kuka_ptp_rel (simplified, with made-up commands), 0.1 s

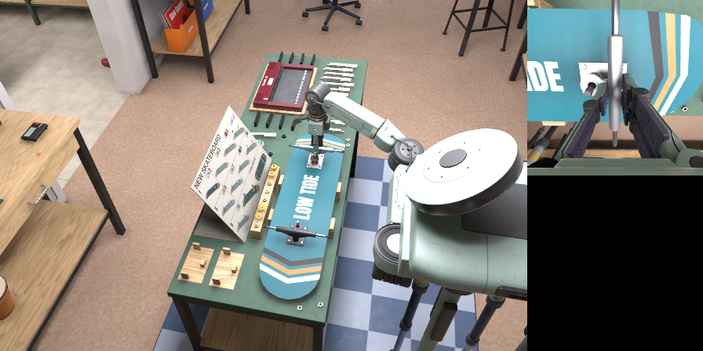R joints 96 105 -80 72 -79 103 -22, 534 -511 121, 1 0 -100, 0 -100 0, 17. Torso joints 601. Base. Camera 336 786 1346, 21 -66 -72, -97 -24 -7

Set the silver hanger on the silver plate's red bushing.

GRIP(27.5)
